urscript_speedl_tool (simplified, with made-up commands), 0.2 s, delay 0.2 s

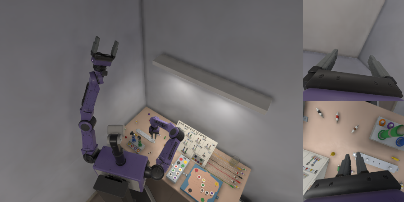R 13 1454 881, -4 97 -22, -99 0 15, 20. L -222 418 795, 40 -87 27, 70 48 53, 94. Base. Camera 1577, -1 73 68, 100 1 0

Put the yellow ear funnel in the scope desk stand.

right: speedl(in_tool([-0.002, -0.163, 0.093, 0.13, 0.17, -0.37]), a=5)
right: rq_move(201)
left: speedl(in_tool([0.000, 0.000, 0.000, 0.00, 0.00, 0.00]), a=5)
left: rq_move(0)
set_base([0.000, 0.000, 0.00])
